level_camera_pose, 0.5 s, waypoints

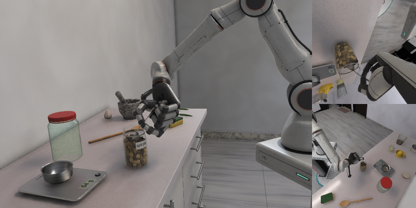R -63 272 878, -59 9 -81, 62 69 -38, 0, tips 27 56 154, 29 74 156, 9 64 89, -15 61 79, -31 59 73. Camera 430, -1 23 97, 100 6 0
R484568469441509419562569462000t500500500i500500500m500500500r500500500l500500500

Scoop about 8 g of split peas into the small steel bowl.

R488567467439511421546586476001t504514493i500487492r501500500l501500500
